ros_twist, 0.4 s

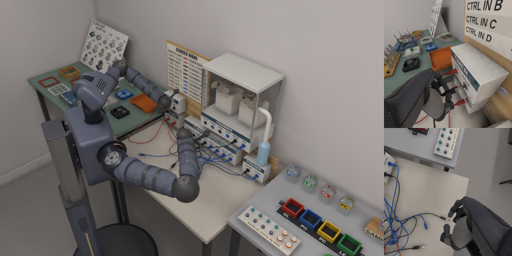R 414 -201 1030, 18 60 -78, 0 -79 -61, 9, tips 18 30 106, 18 64 108, 7 43 74, -10 40 66, -22 39 60. L 556 346 952, 45 11 -89, 24 -97 0, 0, tips 18 -37 107, 18 -60 109, 6 -45 63, -10 -43 56, -22 -42 51. Base. Camera -143 -1208 2133, 39 69 -61, 88 -48 1

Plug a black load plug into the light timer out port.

right_twist: {linear: {x: 0.000, y: 0.000, z: 0.000}, angular: {x: 0.00, y: 0.00, z: 0.00}}
right_gripper: {position: 0.009}
right_thumb: {thumb_x: 0.000, thumb_y: 0.000, thumb_z: 0.000}
right_index: {index_x: 0.000, index_y: 0.000, index_z: 0.000}
right_middle: {middle_x: 0.000, middle_y: 0.000, middle_z: 0.000}
right_ring: {ring_x: 0.000, ring_y: 0.000, ring_z: 0.000}
right_little: {little_x: 0.000, little_y: 0.000, little_z: 0.000}
left_twist: {linear: {x: 0.020, y: 0.006, z: 0.001}, angular: {x: 0.00, y: 0.00, z: 0.02}}
left_gripper: {position: 0.000}
left_thumb: {thumb_x: 0.000, thumb_y: 0.000, thumb_z: 0.000}
left_index: {index_x: 0.000, index_y: 0.000, index_z: 0.000}
left_middle: {middle_x: 0.000, middle_y: 0.000, middle_z: 0.000}
left_ring: {ring_x: 0.000, ring_y: 0.000, ring_z: 0.000}
left_little: {little_x: 0.000, little_y: 0.000, little_z: 0.000}
cmd_vel: {linear: {x: 0.000, y: 0.000}, angular: {z: 0.000}}
